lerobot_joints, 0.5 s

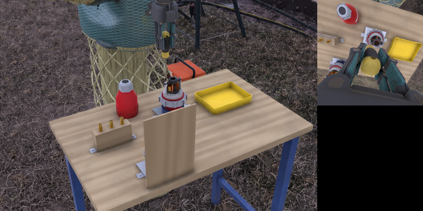R joints 120 53 74 120 -70 -88 -108, 612 -200 325, 0 1 -100, 14 99 1, 31. Torso joints 728. Base. Camera 1723 -943 913, -71 45 -54, 55 84 -2
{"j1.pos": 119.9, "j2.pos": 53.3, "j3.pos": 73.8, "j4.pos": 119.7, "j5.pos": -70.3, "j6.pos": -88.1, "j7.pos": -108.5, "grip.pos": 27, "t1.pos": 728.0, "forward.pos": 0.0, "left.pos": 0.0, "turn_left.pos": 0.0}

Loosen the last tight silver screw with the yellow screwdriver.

{"j1.pos": 124.9, "j2.pos": 52.2, "j3.pos": 67.8, "j4.pos": 119.6, "j5.pos": -68.5, "j6.pos": -85.0, "j7.pos": -51.0, "grip.pos": 19, "t1.pos": 726.2, "forward.pos": -0.1, "left.pos": 0.0, "turn_left.pos": 0.0}
